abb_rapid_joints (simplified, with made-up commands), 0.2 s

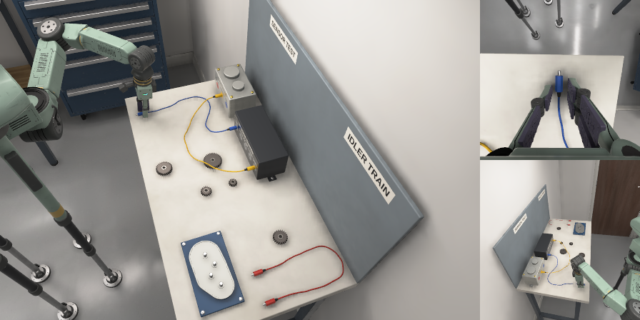R joints -53 104 79 124 66 96 132, 570 -62 21, -13 6 -99, 43 90 0, 27. Torso joints 596. Base. Camera 101 -1002 1073, 44 39 -81, 70 -71 4
MoveAbsJ [-53.0,104.3,79.2,124.2,66.2,96.3,132.4], v10, fine, tool0;
g_MoveTo 26.8;
Set_torso [595.8];
Set_base [0.0,0.0,0.0];

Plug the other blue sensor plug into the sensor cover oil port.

MoveAbsJ [-52.9,104.3,79.3,124.2,66.2,96.2,132.3], v10, fine, tool0;
g_MoveTo 0.0;
Set_base [0.2,-0.1,0.0];
